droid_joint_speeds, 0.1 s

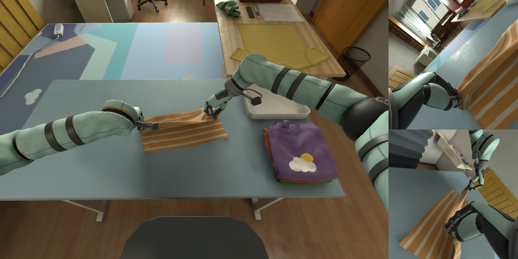R joints 69 40 -65 74 128 -75 -43, 517 -73 871, 0 0 -100, -18 98 0, 0, tips 8 38 102, 18 40 103, 1 48 106. L joints 48 54 -56 120 59 -104 114, 471 186 868, 1 0 -100, -98 -19 0, 0, tips 16 -35 104, 18 -44 106, 4 -33 102. Torso joints 256. Base. Head 0 50. Camera 127 0 1370, 55 0 -83, 0 -100 0

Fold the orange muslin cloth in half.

[-0.09, -0.01, -0.03, 0.00, -0.01, 0.01, -0.16, 1.00, 0.000, 0.000, 0.000, 0.000, 0.000, 0.000, 0.000, 0.000, 0.000, -0.11, -0.07, -0.08, 0.04, -0.15, -0.07, 0.17, 1.00, 0.000, 0.000, 0.000, 0.000, 0.000, 0.000, 0.000, 0.000, 0.000, -0.001, 0.000, 0.000, 0.00, 0.00, 0.00]
